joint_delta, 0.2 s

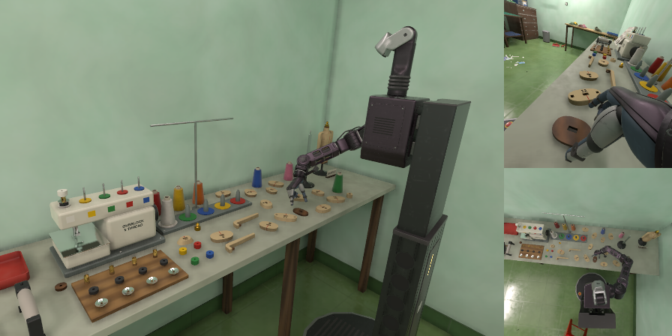R joints 54 31 -90 73 117 -51 -49, 402 -24 49, -44 12 -89, 22 97 2, 52, tips 13 -5 105, 13 83 105, 5 37 62, -8 34 55, -18 33 51. Torso joints 757. Base. Camera -308 1131 625, 63 -72 -30, -74 -67 5

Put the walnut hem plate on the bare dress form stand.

R503501496502501504502499t500500500i500500500m500500501r500500501l500500500 T499 B500500500
